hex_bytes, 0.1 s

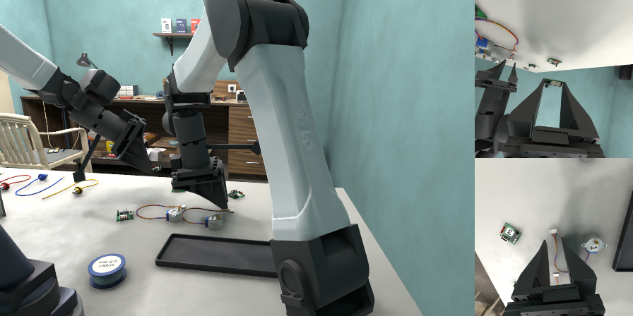R -22 266 564, 16 99 3, 1 3 -100, 28. L -215 226 656, 79 57 23, -31 4 95, 34. Camera 1092, 1 29 96, 100 -2 0

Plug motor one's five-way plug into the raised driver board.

8177FA81E7EC80A7F9A21800800800800800800AEC
